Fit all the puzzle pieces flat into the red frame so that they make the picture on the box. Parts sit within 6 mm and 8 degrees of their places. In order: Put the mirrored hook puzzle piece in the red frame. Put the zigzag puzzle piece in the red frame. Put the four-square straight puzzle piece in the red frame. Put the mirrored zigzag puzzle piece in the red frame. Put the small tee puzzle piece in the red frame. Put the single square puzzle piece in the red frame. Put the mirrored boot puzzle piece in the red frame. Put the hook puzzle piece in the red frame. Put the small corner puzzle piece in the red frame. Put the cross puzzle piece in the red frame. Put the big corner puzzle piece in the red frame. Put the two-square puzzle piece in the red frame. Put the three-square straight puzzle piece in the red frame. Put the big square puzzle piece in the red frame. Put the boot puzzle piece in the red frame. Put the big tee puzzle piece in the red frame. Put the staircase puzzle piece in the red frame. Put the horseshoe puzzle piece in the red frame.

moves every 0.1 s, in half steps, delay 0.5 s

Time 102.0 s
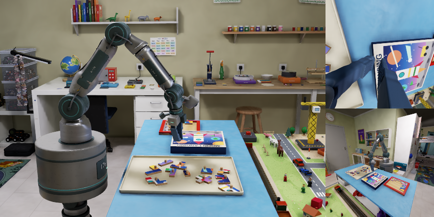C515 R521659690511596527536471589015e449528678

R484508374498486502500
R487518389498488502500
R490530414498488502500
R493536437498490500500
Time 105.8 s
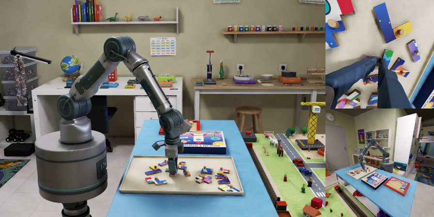C515 R514673631505596527514473595010e456542647

R500474502
R499464504
R499454512500504500500
R501450525500510500500
R503450554500516500500
R505456581500520500500
R506472608500524500500
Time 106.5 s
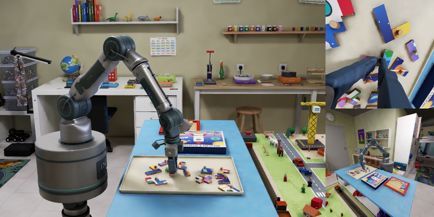C515 R514671631504596527514473595010e454540648

R507486622500528500500
R507494632500528498500
R509496633500528498500
R507496632502530498500
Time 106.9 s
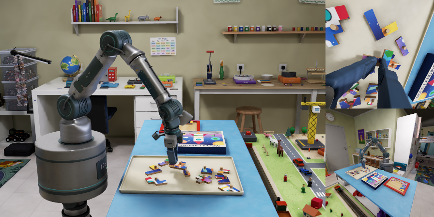C515 R515661638506596526522473594010e450533656

R507496632502530498500
R507496630502530498500
R509498631500528498500
R509498631500528500500
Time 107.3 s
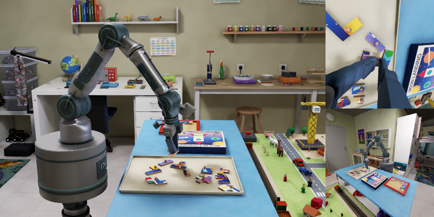C515 R516659662511596524539473588010e447527669

R509498633500528498500
R507496630502530498500
R507496630502530498500
R509496631502528498500
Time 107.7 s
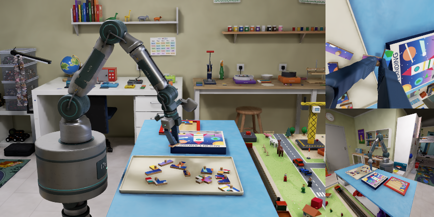C515 R518659686516596522555473579010e445525679

R509498631502528498500
R507498630502530498500
R507498630502530498500
R507498630502530498500
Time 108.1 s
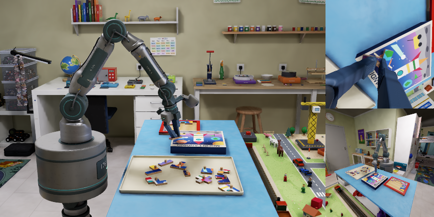C515 R519659715521596518572473564010e445525696

R507498628502530498500
R507496628502530498500
R506496628502530500500
R506496628502530500500
